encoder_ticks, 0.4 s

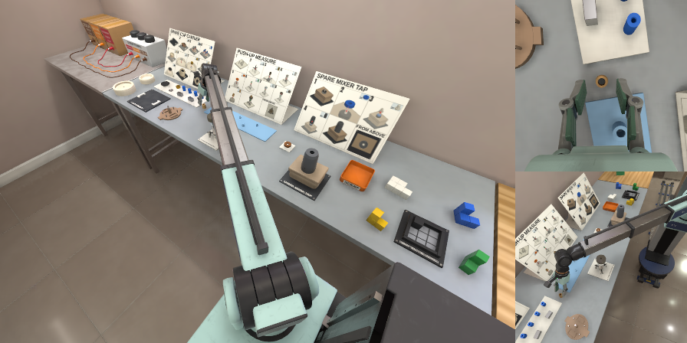R joints 38 91 269 265 15 -67 147, 940 -624 54, 46 -6 -89, -13 -99 0, 44. Torso joints 575. Camera 2 107 742, 39 -53 -75, -80 -60 0
2479,3079,269,265,2218,1286,3719,44,575

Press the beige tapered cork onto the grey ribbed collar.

2478,3072,270,266,2217,1297,3716,44,575
